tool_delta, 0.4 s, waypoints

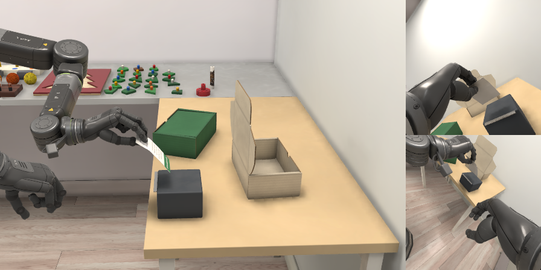R -320 503 787, -4 98 19, 84 -7 53, 31, tips 14 24 124, 23 70 125, 6 70 125, -10 40 66, -22 39 60. L -146 468 1033, 84 53 5, -53 85 -3, 0, tips 15 -45 123, 23 -55 124, 6 -54 124, -10 -43 56, -22 -42 51. Base. Camera 1455, 0 40 92, 100 -1 0

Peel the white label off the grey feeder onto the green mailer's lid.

R500500500500500500501t500500500i500500500m500500500r500500500l500500500 L500491490500500500500t503475487i498510496m499509496r500500500l500500500 B500500500
